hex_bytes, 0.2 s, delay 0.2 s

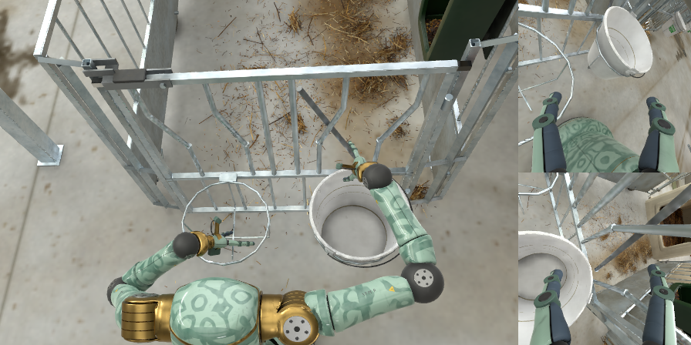R 121 1135 579, -29 72 63, 16 -61 77, 83, tips 0 -50 96, 0 49 97. L -180 1238 411, 71 64 30, 68 -52 -51, 83, tips 0 50 96, 0 -49 97. Camera 1847, -9 89 44, 99 10 0

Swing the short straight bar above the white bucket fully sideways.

done
